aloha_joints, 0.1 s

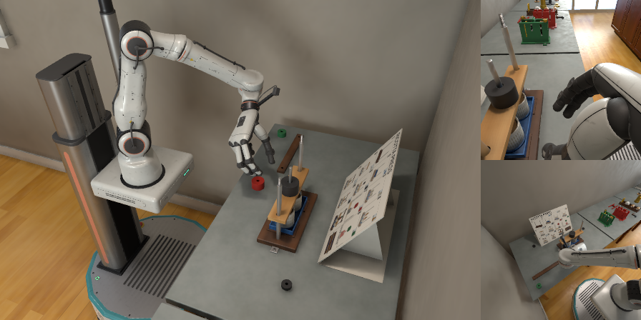R joints -35 6 119 -75 93 148, 526 74 144, 54 -18 -83, -32 -95 0, 57, tips 21 28 176, 34 107 178, 9 107 178, -14 57 93, -30 56 84. Torso joints 417. Base. Camera 914 -966 1055, -32 71 -62, 92 38 -4
[-0.617, 0.107, 2.082, -1.311, 1.629, 2.584, 0.42, 0.021, 0.028, 0.176, 0.034, 0.107, 0.178, 0.009, 0.107, 0.178, -0.014, 0.057, 0.093, -0.030, 0.056, 0.084, 0.417, 0.000, 0.000, 0.000]

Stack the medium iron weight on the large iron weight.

[-0.703, 0.141, 2.127, -1.252, 1.632, 2.682, 0.45, 0.021, 0.025, 0.176, 0.034, 0.108, 0.178, 0.009, 0.108, 0.178, -0.014, 0.058, 0.094, -0.030, 0.056, 0.084, 0.417, 0.000, 0.000, 0.000]
